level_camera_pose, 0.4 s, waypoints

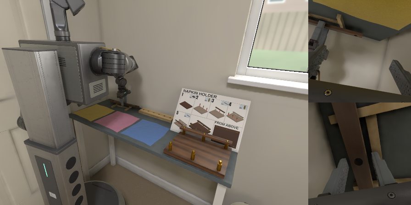R -255 547 1337, 6 99 13, -42 14 -90, 41. L -474 462 1226, 44 50 75, -88 6 48, 110. Base. Camera 576, 1 37 93, 100 -3 0
R436637584506599513458514410041 L381615556544550575412506548110 B500500500

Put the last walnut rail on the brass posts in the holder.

R436638584506599513458514410001
